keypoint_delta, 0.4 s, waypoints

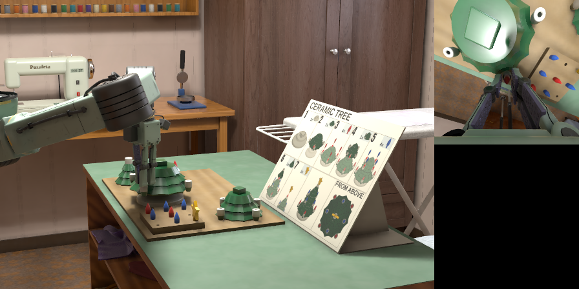R -186 443 1623, 0 100 0, 71 0 -71, 19. Base. Camera 535, 0 22 98, 100 0 0

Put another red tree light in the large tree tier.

R503470496500500500499500499
